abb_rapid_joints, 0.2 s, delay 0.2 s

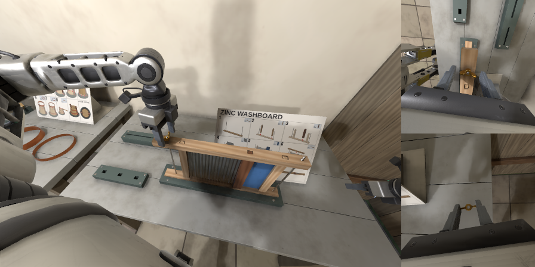R joints 71 54 -104 56 -65 36 -35, 569 -429 68, 43 18 -89, 41 -91 0, 35. L joints 99 68 -95 127 95 -91 153, 345 255 276, 0 0 -100, 100 7 0, 55. Torso joints 466. Base. Head 24 45. Camera 115 33 582, 65 29 -70, 41 -91 0
T_ROB_R: MoveAbsJ [71.2,53.9,-103.6,55.5,-64.8,35.5,-35.2], vmax, fine, tool0;
T_ROB_R: g_MoveTo 35.0;
T_ROB_L: MoveAbsJ [98.9,68.1,-94.7,126.9,94.8,-90.7,152.9], vmax, fine, tool0;
T_ROB_L: g_MoveTo 54.7;
Set_torso [466.4];
Set_base [0.0,0.0,0.0];
Set_head [24.0,44.6];

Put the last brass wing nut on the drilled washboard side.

T_ROB_R: MoveAbsJ [85.8,61.1,-108.9,75.9,-71.7,45.8,-35.0], vmax, fine, tool0;
T_ROB_R: g_MoveTo 0.1;
